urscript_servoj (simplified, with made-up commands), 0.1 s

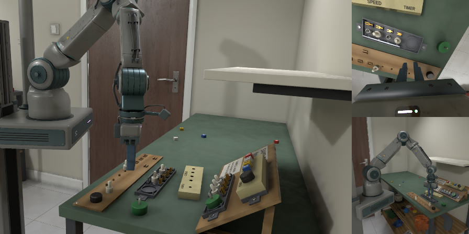R joints 15 42 -39 112 42 40 -80, 393 -336 876, 0 0 -100, 0 -100 0, 16. Torso joints 536. Base. Camera 451 -1057 1164, 8 98 -20, 100 -7 6
servoj([0.2578, 0.7414, -0.6887, 1.9521, 0.7245, 0.7065, -1.3963])
rq_move(217)
set_torso([0.536])
set_base([0.000, 0.000, 0.0000])

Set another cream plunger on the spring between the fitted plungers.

servoj([0.3964, 0.7119, -0.6172, 1.9988, 0.6869, 0.6432, -1.7156])
set_base([0.000, 0.000, 0.0003])
